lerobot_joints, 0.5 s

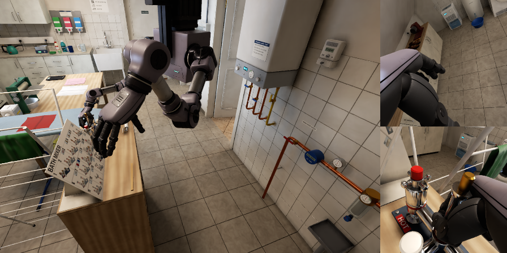R joints 6 36 81 66 -56 -14, 494 -421 94, -3 39 -92, 99 10 2, 0, tips 29 49 115, 22 60 123, 5 67 125, -12 43 56, -28 40 51. L joints 57 26 95 27 -115 3, 593 425 530, 0 0 -100, -100 0 0, 96, tips 15 12 123, 26 -105 124, 5 -106 125, -16 -106 122, -40 -102 103. Torso joints 765. Base. Camera 732 818 831, -59 -58 -57, -72 70 3
{"right_j1.pos": 5.6, "right_j2.pos": 35.7, "right_j3.pos": 81.2, "right_j4.pos": 66.5, "right_j5.pos": -55.9, "right_j6.pos": -13.5, "right_grip.pos": 0, "right_thumb_x.pos": 29.1, "right_thumb_y.pos": 48.8, "right_thumb_z.pos": 115.0, "right_index_x.pos": 21.7, "right_index_y.pos": 60.3, "right_index_z.pos": 123.4, "right_middle_x.pos": 5.0, "right_middle_y.pos": 66.9, "right_middle_z.pos": 125.3, "right_ring_x.pos": -11.8, "right_ring_y.pos": 42.5, "right_ring_z.pos": 55.5, "right_little_x.pos": -27.8, "right_little_y.pos": 40.2, "right_little_z.pos": 50.6, "left_j1.pos": 57.0, "left_j2.pos": 26.4, "left_j3.pos": 95.1, "left_j4.pos": 27.4, "left_j5.pos": -114.5, "left_j6.pos": 2.5, "left_grip.pos": 100, "left_thumb_x.pos": 15.0, "left_thumb_y.pos": 12.0, "left_thumb_z.pos": 123.1, "left_index_x.pos": 25.9, "left_index_y.pos": -105.4, "left_index_z.pos": 124.4, "left_middle_x.pos": 5.0, "left_middle_y.pos": -106.2, "left_middle_z.pos": 125.3, "left_ring_x.pos": -16.1, "left_ring_y.pos": -106.3, "left_ring_z.pos": 121.7, "left_little_x.pos": -39.7, "left_little_y.pos": -102.0, "left_little_z.pos": 103.2, "t1.pos": 764.5, "forward.pos": 0.0, "left.pos": 0.0, "turn_left.pos": 0.0}

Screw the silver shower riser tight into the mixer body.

{"right_j1.pos": 4.0, "right_j2.pos": 39.0, "right_j3.pos": 87.4, "right_j4.pos": 66.1, "right_j5.pos": -57.4, "right_j6.pos": -7.6, "right_grip.pos": 44, "right_thumb_x.pos": 14.9, "right_thumb_y.pos": 14.7, "right_thumb_z.pos": 123.9, "right_index_x.pos": 22.8, "right_index_y.pos": 76.9, "right_index_z.pos": 125.0, "right_middle_x.pos": 5.0, "right_middle_y.pos": 78.3, "right_middle_z.pos": 125.0, "right_ring_x.pos": -11.7, "right_ring_y.pos": 40.0, "right_ring_z.pos": 62.6, "right_little_x.pos": -27.6, "right_little_y.pos": 38.7, "right_little_z.pos": 56.0, "left_j1.pos": 57.0, "left_j2.pos": 26.4, "left_j3.pos": 95.1, "left_j4.pos": 27.4, "left_j5.pos": -114.5, "left_j6.pos": 2.5, "left_grip.pos": 100, "left_thumb_x.pos": 15.0, "left_thumb_y.pos": 11.9, "left_thumb_z.pos": 123.1, "left_index_x.pos": 25.9, "left_index_y.pos": -105.4, "left_index_z.pos": 124.4, "left_middle_x.pos": 5.0, "left_middle_y.pos": -106.2, "left_middle_z.pos": 125.3, "left_ring_x.pos": -16.1, "left_ring_y.pos": -106.3, "left_ring_z.pos": 121.7, "left_little_x.pos": -39.7, "left_little_y.pos": -102.0, "left_little_z.pos": 103.2, "t1.pos": 764.6, "forward.pos": 0.0, "left.pos": 0.1, "turn_left.pos": 0.0}
